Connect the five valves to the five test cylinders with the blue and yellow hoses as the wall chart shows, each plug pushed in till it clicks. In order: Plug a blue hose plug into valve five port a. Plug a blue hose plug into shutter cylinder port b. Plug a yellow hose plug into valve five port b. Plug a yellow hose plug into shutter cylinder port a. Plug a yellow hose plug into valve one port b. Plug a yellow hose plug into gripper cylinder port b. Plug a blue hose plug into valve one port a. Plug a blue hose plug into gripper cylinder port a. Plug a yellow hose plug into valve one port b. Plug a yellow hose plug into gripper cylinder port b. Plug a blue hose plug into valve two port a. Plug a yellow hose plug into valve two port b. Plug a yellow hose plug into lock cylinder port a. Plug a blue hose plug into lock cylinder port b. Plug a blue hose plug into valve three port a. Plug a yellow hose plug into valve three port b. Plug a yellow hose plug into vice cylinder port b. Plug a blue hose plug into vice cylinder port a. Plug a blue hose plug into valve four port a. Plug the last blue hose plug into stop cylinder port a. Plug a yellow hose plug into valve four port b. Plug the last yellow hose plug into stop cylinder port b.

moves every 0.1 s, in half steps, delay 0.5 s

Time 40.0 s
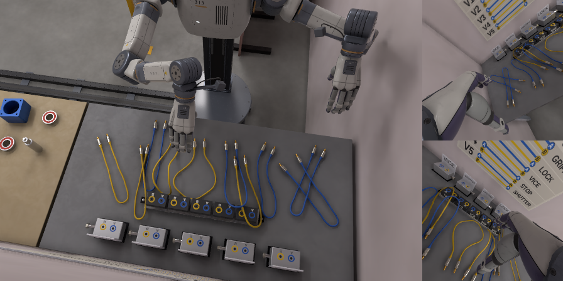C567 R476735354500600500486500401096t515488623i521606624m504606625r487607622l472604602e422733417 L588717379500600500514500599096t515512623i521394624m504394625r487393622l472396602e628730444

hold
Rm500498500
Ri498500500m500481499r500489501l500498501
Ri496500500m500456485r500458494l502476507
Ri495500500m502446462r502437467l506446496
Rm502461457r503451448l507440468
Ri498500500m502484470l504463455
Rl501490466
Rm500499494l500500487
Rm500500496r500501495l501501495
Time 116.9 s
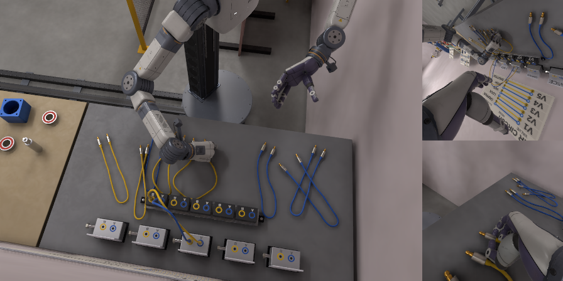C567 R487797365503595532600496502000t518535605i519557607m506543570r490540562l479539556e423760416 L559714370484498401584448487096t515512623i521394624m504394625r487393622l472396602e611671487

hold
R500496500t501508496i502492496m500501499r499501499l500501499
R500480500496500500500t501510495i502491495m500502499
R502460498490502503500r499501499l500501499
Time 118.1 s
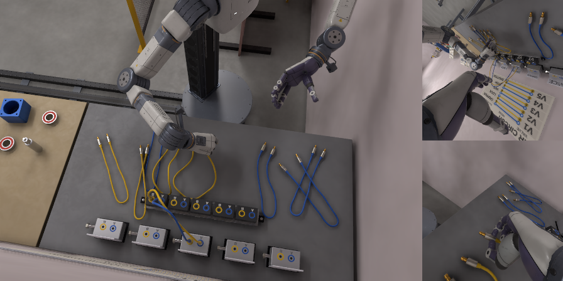C567 R488782364500599515600501497001t517535606i518557608m507545563r490543556l478542551e419757417 L559714370484498401584448487096t515512623i521394624m504394625r487393622l472396602e611671487

R514478477463512511500
R514480475465512509500
R516482473465510509500
R516484473463510511500
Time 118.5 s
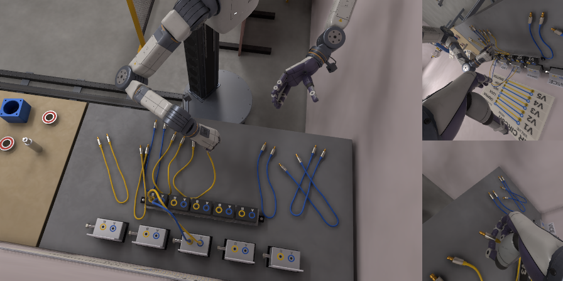C567 R490774359493599491599506488001t518535606i518558608m507545563r490543556l478542551e418756418 L559714370484498401584448487096t515512623i521394624m504394625r487393622l472396602e611671487

R518488473463510511500
R518492471463512509500
R518494469463512509500
R518494467463510509500t501512494i502489494
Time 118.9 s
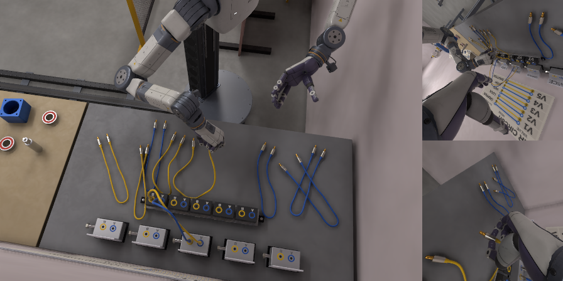C567 R492770353484593467597509479001t518535606i518558608m507545563r490543556l478542551e417755417 L559714370484498401584448487096t515512623i521394624m504394625r487393622l472396602e611671487

R519494464463510511500t501511495i502490495
R519496464463510511500
R519498463465512509500
R521500458463512509500
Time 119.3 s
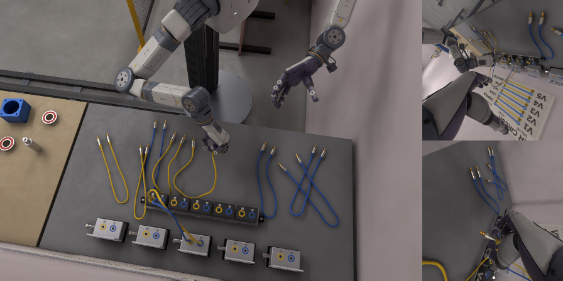C567 R496767347475580446595509468001t518535606i518558608m507545563r490543556l478542551e418754415 L559714370484498401584448487096t515512623i521394624m504394625r487393622l472396602e611671487

R525500452463512511500
R526500446465510511500t502513493i503487493
R533498427474506506500t502510494i502489494
R538498411488502503500t502512493i503487493
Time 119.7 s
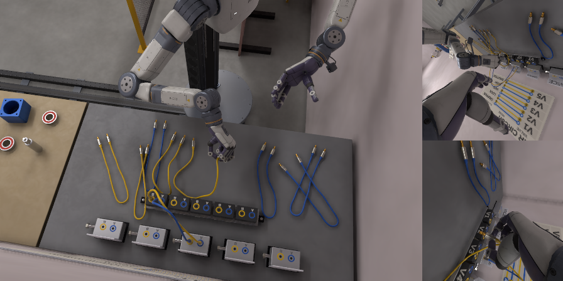C567 R499765339465562430591506460001t517535606i518558608m507545563r490543556l478542551e421756412 L559714370484498401584448487096t515512623i521394624m504394625r487393622l472396602e611671487

R541496401t501515492i503485491
R543496401t501517490i503483489
R540498409t502519489i504481488
R534498419t503520487i504480486
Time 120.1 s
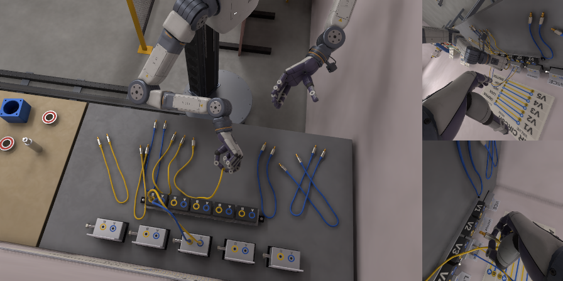C567 R504764328455541420587501451001t518535606i518558609m507545563r490543556l478542551e429761409 L559714370484498401584448487096t515512623i521394624m504394625r487393622l472396602e611671487

R529506434t503521486i504479485
R522512446
R514520467
R507522481
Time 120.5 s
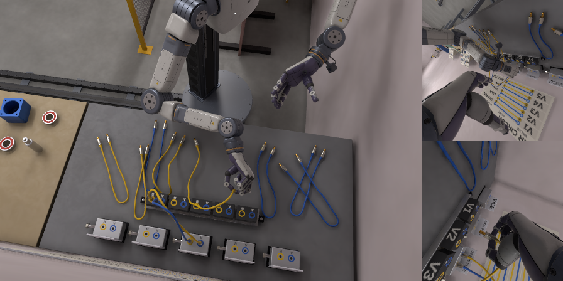C567 R512764308454538420587501451001t518536605i520558609m507545563r490543556l478542551e442762399 L559714370484498401584448487096t515512623i521394624m504394625r487393622l472396602e611671487

R502516496t502520487i504481487
R500506500498500500500t501516490i503484490m500500499r500500499
Rt501511493i503488493m500500498r500501499l500501499
Rt501510494i502490494m500500499l500500499
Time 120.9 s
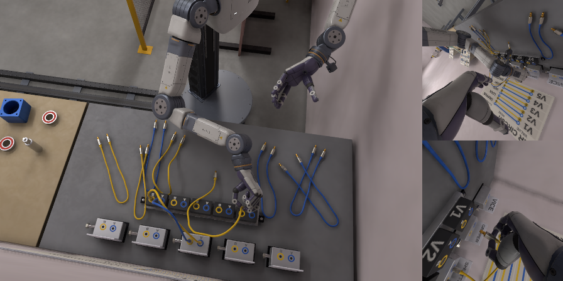C567 R518765295454538420587500451000t518536605i518557608m507545563r490543556l478542551e453761393 L559714370484498401584448487096t515512623i521394624m504394625r487393622l472396602e611671487

hold
R495506490m500500501l500500501
R490516477
R488520473
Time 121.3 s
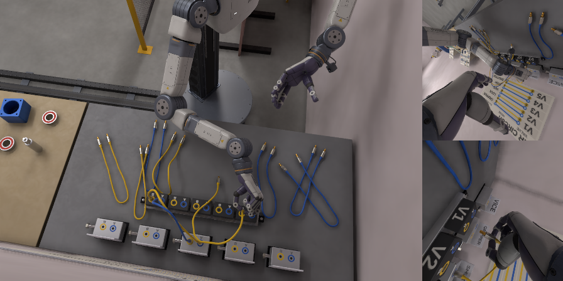C567 R518768294454538419587500451000t518536606i519557609m507545563r490543556l478542551e455762393 L559714370484498401584448487096t515512623i521394624m504394625r487393622l472396602e611671487

R495516486i499490494r500499501
R500512500
R502510504
R502510504
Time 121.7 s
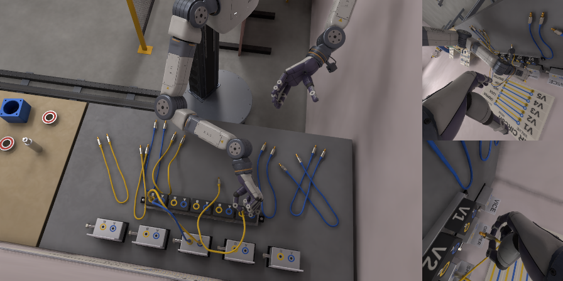C567 R518768293455537419587500451001t517535605i521557609m507545562r490544555l478542550e455762393 L559714370484498401584448487096t515512623i521394624m504394625r487393622l472396602e611671487

R500510504
R500512504
R500510502
R502510504
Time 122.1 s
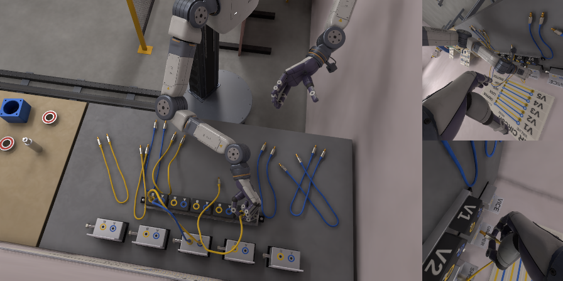C567 R517772290455538419587500451001t517535605i518558608m507545562r490543556l478542551e456762393 L559714370484498401584448487096t515512623i521394624m504394625r487393622l472396602e611671487

R502510504
R500510504
R500510502
R502508502
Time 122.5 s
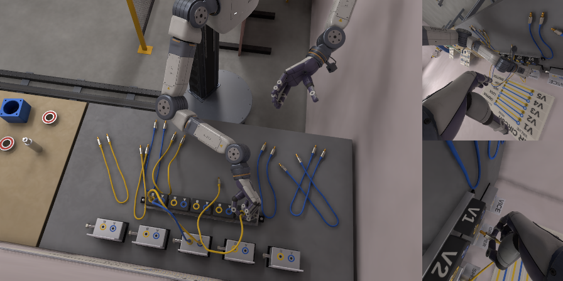C567 R517774291455537419587500451001t517535605i518558608m507545562r490543556l478542551e456763394 L559714370484498401584448487096t515512623i521394624m504394625r487393622l472396602e611671487

R502506502
Rt503510495i502490495
hold
hold
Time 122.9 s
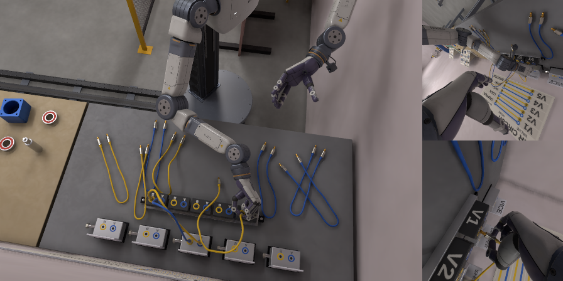C567 R517776292454537419587500451001t517535605i518558608m507545562r490543556l478542551e456764395 L559714370484498401584448487096t515512623i521394624m504394625r487393622l472396602e611671487

R502502504t503513493i503488493
R505504508t503515492i503486492
R505506512t502516491i500484490
R503508512t503518489i498482488
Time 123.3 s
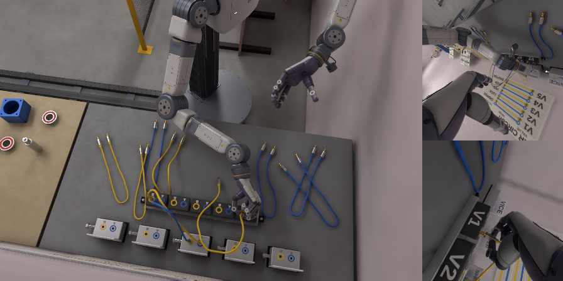C567 R518777292455537419587500451001t517535605i518557608m507545562r490543556l478542551e456765395 L559714370484498401584448487096t515512623i521394624m504394625r487393622l472396602e611671487

R503510510t505520487i503481487
R504514506t505521486
R502518506
R500522504
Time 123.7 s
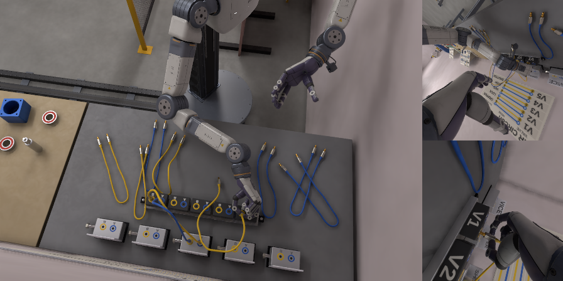C567 R518776293455537419587500451001t517535605i521557609m507545562r490543556l478542551e457765395 L559714370484498401584448487096t515512623i521394624m504394625r487393622l472396602e611671487

R498522502
R498526502
R496530502
R496532502
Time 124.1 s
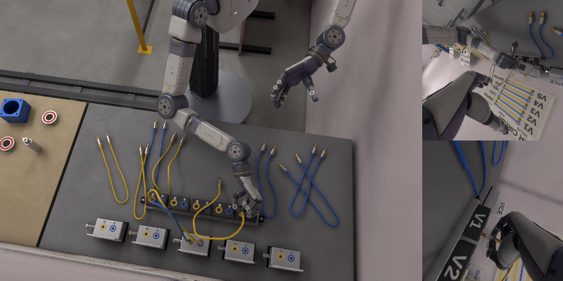C567 R519777294455537419587500451001t516536605i519557608m507545562r490543556l478542551e456766396 L559714371484498401584448487096t515512623i521394624m504394625r487393622l472396602e611671487

R496534500
R496534500
R496534500504500502500t505519488i505480485
hold
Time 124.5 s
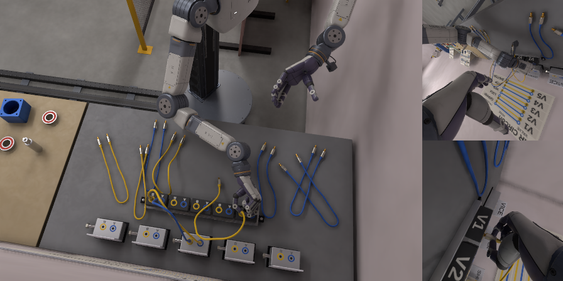C567 R519779295455537419587499451000t516536605i518558608m507545562r490543556l478542551e456766397 L559714371484498401584448487096t515512623i521394624m504394625r487393622l472396602e612671487

hold
hold
R498516500t505518489i505480486
R500504500t504514493i503485491
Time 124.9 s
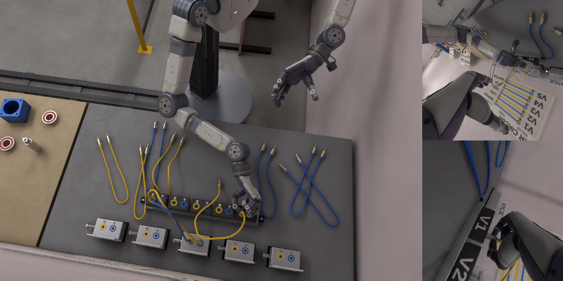C567 R518780295455536418587498451000t515536605i518558609m507545562r490543556l478542551e457767398 L559713371484498401584448488096t515512623i521394624m504394625r487393622l472396602e612671487

R500502498t501505498i501494497
Rt500499500i500501500
Rt499497501i499503500
Rt499495501i499505500
R498502498t501493500i499506499m500499505r500498503l501498502
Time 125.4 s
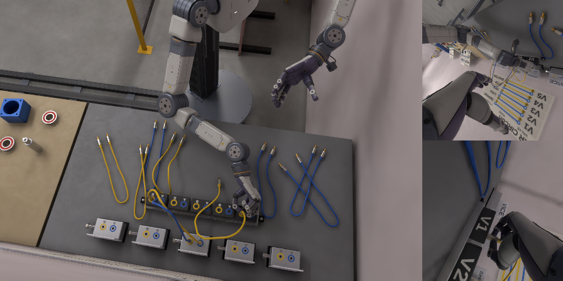C567 R519780295455537419587499451000t515536605i518558609m507545562r490543556l478542551e457767398 L559714371484498401584448488096t515512623i521394624m504394625r487393622l472396602e612671487

Rt502496500m500498507r500497504l501497504
Rt502499500i500502499m500498507r500499505l500499504
R502498504t501494501i499506500m500500506r500499503l500499502
R509492513t499485505i498517506m500500505r500500502l500500502
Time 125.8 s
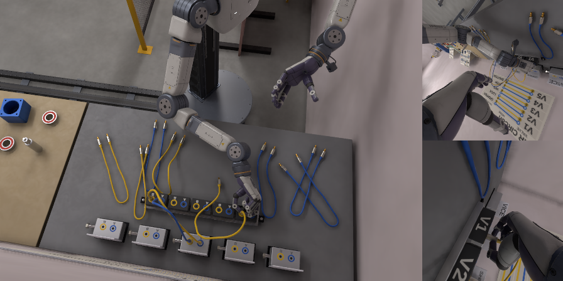C567 R519780295455538419587500451003t515534605i518560609m507545562r490543556l478542551e456767397 L559714371484498401584448487096t515512623i521394624m504394625r487393622l472396602e611671487

R516486529t499482513i498524517r500500502
R523472544504496496500t499477516i499524515r500500502l501500502
R528462554509490489500t502482512r500500502e478490500
R524450554515486481500r500500502l500500502
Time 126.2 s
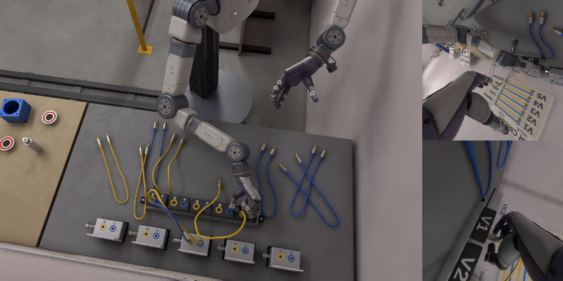C567 R518781295455538419587500451011t516529606i517566608m507543569r490541560l478540554e456767398 L559714370484498401584448487096t515512623i521394624m504394625r487393622l472396602e611671487

R518446551520482476500t499497501r500500502l500500502
R509444541522482474500t498499500
R498444534522480474500r500500501
R484450529522480474500
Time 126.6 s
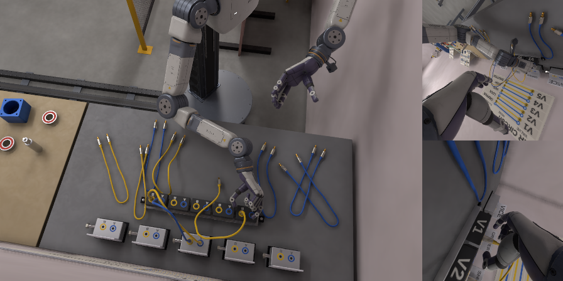C567 R521778300456539419588500452044t516508620i515592624m506543574r490541563l478540557e456767398 L559714370484498401584448487096t515512623i521394624m504394625r487393622l472396602e611671487

R472454524522480474500t500505500i500493500l500499501
R459464521522480474500t500509496i500486489
R449472520522480476500t500511491i500486487
R447484520525482482500t500512485i501489485
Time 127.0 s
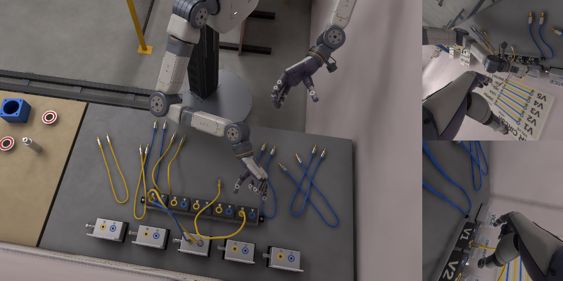C567 R526768311472554420592491462057t516498625i515597625m506543574r490541565l478540559e448763397 L559714370484498401584448487096t515512623i521394624m504394625r487393622l472396602e612671487

R447492520525482490500t500511486i501490492
R449504518528480500500t501511491i501490496
R451512518529478508500t501510496i501494499
R457524517529480512500t501506499i501495500
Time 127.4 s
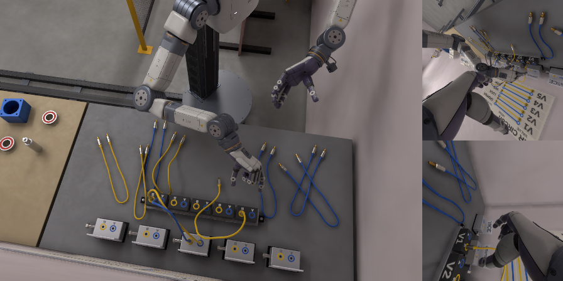C567 R523760316491567426594481472052t515500625i515592625m506543574r490541566l478539560e434753397 L559714370484498401584448487096t515512623i521394624m504394625r487393622l472396602e612671487

R461534519531480514500t501505500i500499500
R467544516531478514500t500500499i501496498m500500499r500500499l501501499
R471552512531478514500t500499500i500497500m500501500r500500501l501500500
R478566508531480514500t500502500r500500501
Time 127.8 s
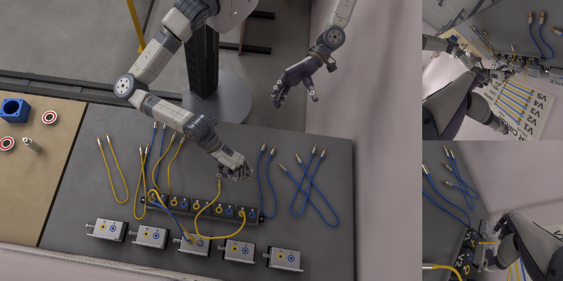C567 R512758321509580441595476482025t516518608i516573608m506543574r490541566l478539560e421742401 L559714370484498401584448487096t515512623i521394624m504394625r487393622l472396602e612671487

R484570503527482512500t501504500m500500501
R488566501519486509500t500502499i500498499
R492558499510492505500t500506498i501492497m500500498r500500497l500500498
R498546496t500501499i500498499m499500500r500500499l500500499
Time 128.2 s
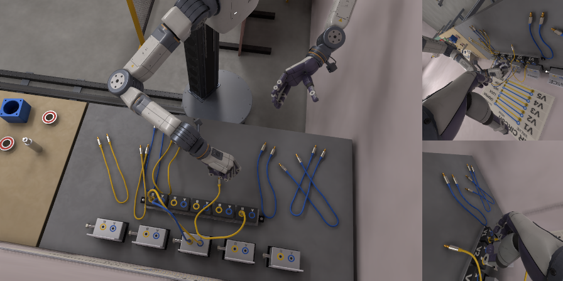C567 R504764326509591460599488493016t517525607i517568607m506543574r490541566l479539560e419737400 L559714370484498401584448487096t515512623i521394624m504394625r487393622l472396602e612671487

R500534496t500500501i499502501m500500501
R500518498500500500500r500500501l500500501
hold
Ri500501500
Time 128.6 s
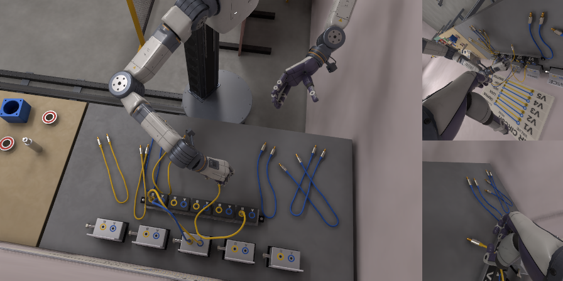C567 R500778327505597478600496504012t517527606i517566608m507543574r490540566l479539560e421734396 L559714370484498401584448487096t515512623i521394624m504394625r487393622l472396602e612671487

hold
R502502500i500501500
R504514498498502500500
R506528496498504500500
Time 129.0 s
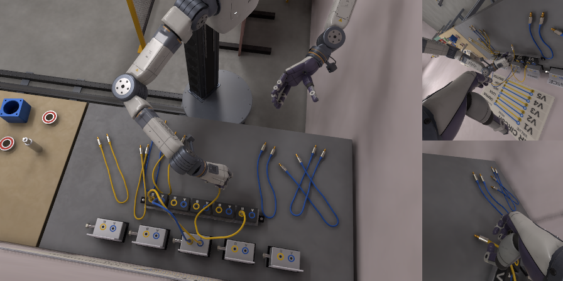C567 R499785327504598480600497506010t517528606i518564607m506543574r490540565l479539559e423737395 L559714370484498401584448487096t515512623i521394624m504394625r487393622l472396602e612671487

R506536494498504500500
R505538492498504500500
R504532494
R502520496
R500510498498500500500
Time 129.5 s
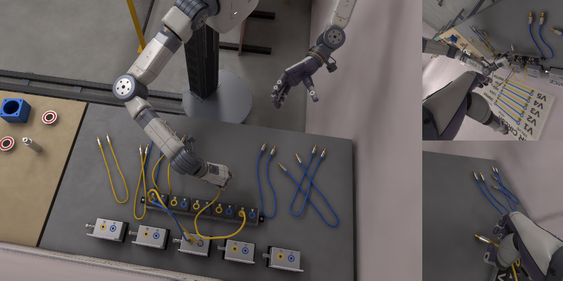C567 R500787327504598480600497505012t517528607i517566608m507543575r490540566l479539560e423737395 L559714370484498401584448487096t515512623i521394624m504394625r487393622l472396602e612671487

hold
hold
Rt500505500i500495500
hold
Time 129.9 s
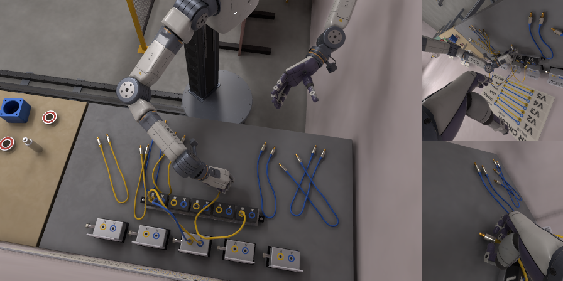C567 R501794325504598479600497503012t517528607i517566608m507543575r490540566l479539560e425741396 L559714370484498401584448487096t515512623i521394624m504394625r487393622l472396602e612671487

Ri500495500
Ri501495500
Rt500501500i500495500
Rt500502500i500499500
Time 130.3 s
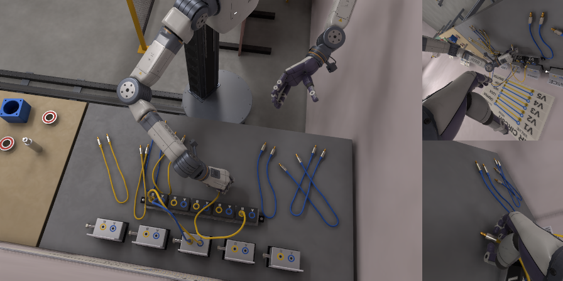C567 R501795325503597478600497503011t517528607i517566608m507543575r490540566l479539560e426742396 L559714370484498401584448487096t515512623i521394624m504394625r487393622l472396602e612671487

Rt501503497i501496497m500500499r500500499l500500499
Rt501509494i502490494m500500497r500500497l500500497
Rt502513492i503486491l501500497
Ri503488493m500500497r500500497l501501497
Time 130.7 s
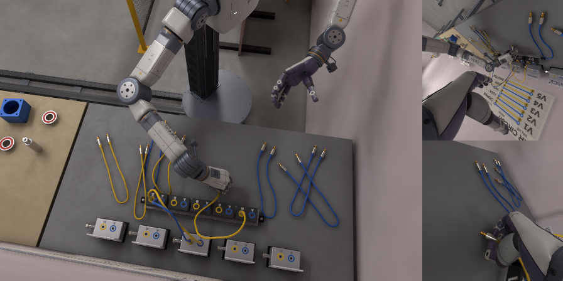C567 R501795325503597478600497503004t517533607i518559608m507543575r490540566l479539560e426742396 L559714370484498401584448487096t515512623i521394624m504394625r487393622l472396602e612671487

Rt502514494i503486493m500500497r500500497l501501497
R500498500m500500497
R500496500m500500497r499500497l500500498
R500490500t502514493m500500497l500500498
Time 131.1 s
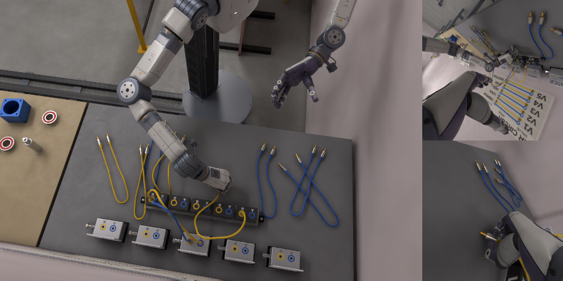C567 R501795325503597478600497503001t518534605i519557607m507544572r491540564l479539558e426742396 L559714370484498401584448487096t515512623i521394624m504394625r487393622l472396602e612671487

R500486500m500500497r500501497l500500498
R500478500
R500476500i503486491m500500497l500501499
R500484500r499501499l500501499
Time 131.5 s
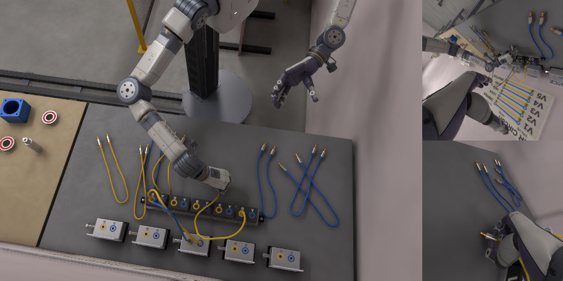C567 R501795325503597478600497503001t518535606i518557608m507544569r491540560l479540554e426742396 L559714370484498401584448487096t515512623i521394624m504394625r487393622l472396602e612671487

R500494500
Rm500501499r500501499l500501499
hold
R500496500
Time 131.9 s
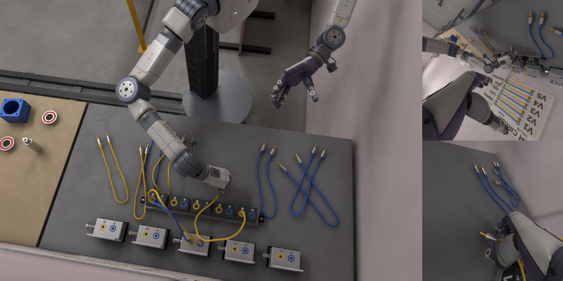C567 R501791325503597478600497503001t518535606i518557608m507544565r490541557l479540552e425740396 L559714370484498401584448487096t515512623i521394624m504394625r487393622l472396602e612671487

R500480500e496482494
R500458496
R501436490
R503420484
R504408478
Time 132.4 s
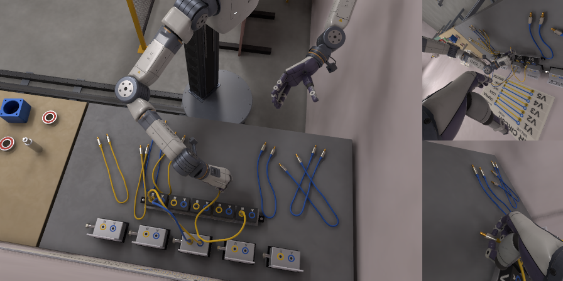C567 R501790325503597478600497503001t518535606i519557608m507545563r490542556l478542551e425739395 L559714370484498401584448487096t515512623i521394624m504394625r487393622l472396602e612671487

R506400469
R507396463
R507398457
R509400453492504503500
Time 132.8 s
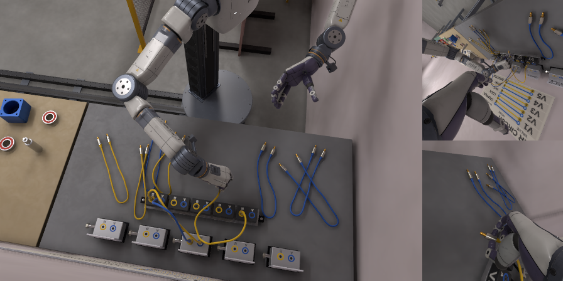C567 R501780324504597478600497503001t518535606i519557608m507545563r490542556l478542551e424735394 L559714370484498401584448487096t515512623i521394624m504394625r487393622l472396602e612671487

R510408449482508503500
R512412443474510504500
R513420435470512506500
R517432427466514506500
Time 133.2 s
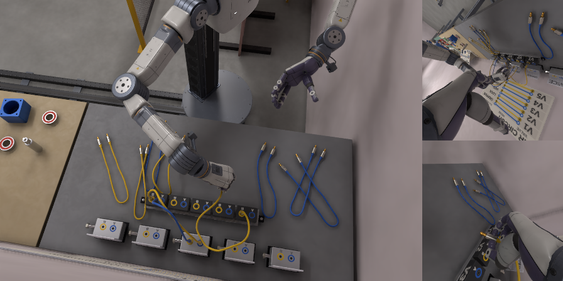C567 R502760317503597478600497503001t518535606i519557608m507545563r490542556l478542551e427727388 L559714370484498401584448487096t515512623i521394624m504394625r487393622l472396602e612671487

R518448420464514507500
R518468414462514507500
R518488412462514507500
R518512414464514507500
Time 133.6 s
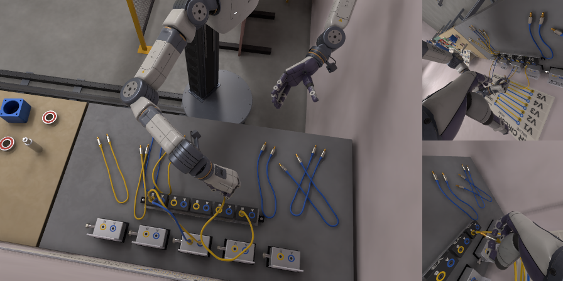C567 R504741306500594466600500498001t518535606i519557608m507545563r490542556l478542551e435724382 L559714370484498401584448487096t515512623i521394624m504394625r487393622l472396602e612671487

R518532414462514507500
R516554423462514507500
R515574431462514507500
R512590445464512507500
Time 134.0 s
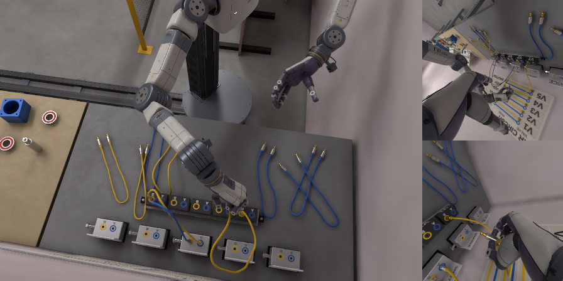C567 R507731289491583445599503488001t518535606i519557608m507545563r490542556l478542551e446724377 L559714370484498401584448487096t515512623i521394624m504394625r487393622l472396602e612671487

R509600457466512506500
R506598473470510506500
R505588484476508504500
R503574492484504503500
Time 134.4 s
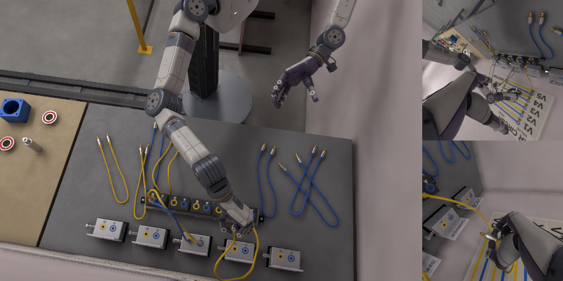C567 R510738271481566428597503477001t518535606i519557608m507545563r490542556l478542551e455728375 L559714370484498401584448487096t515512623i521394624m504394625r487393622l472396602e612671487

R502562496492502501500t502515492i503485491r499501500
R500546498
R500532498
R500518500
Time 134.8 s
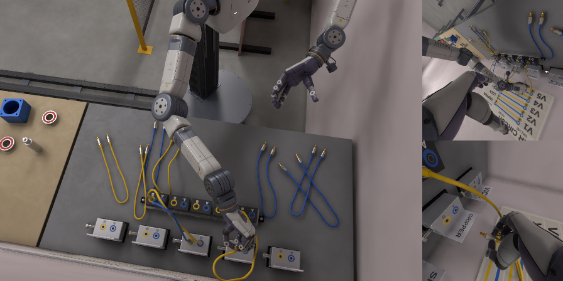C567 R511756263472549417595501469001t518535606i519557608m507545563r490542556l478542551e458738377 L559714370484498401584448487096t515512623i521394624m504394625r487393622l472396602e612671487

hold
hold
hold
hold
